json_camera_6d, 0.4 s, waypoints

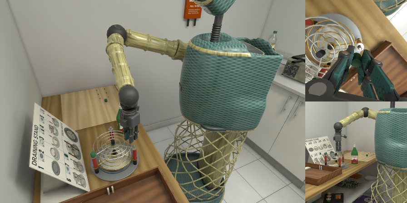R -105 171 891, -2 84 55, 78 35 -51, 19. Base. Camera 845, 2 -84 -55
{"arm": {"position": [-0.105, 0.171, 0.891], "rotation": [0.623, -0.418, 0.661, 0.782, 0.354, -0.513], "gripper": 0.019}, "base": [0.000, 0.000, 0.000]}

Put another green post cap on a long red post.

{"arm": {"position": [-0.093, 0.198, 0.912], "rotation": [0.623, -0.417, 0.662, 0.782, 0.354, -0.513], "gripper": 0.000}, "base": [0.000, 0.000, 0.000]}
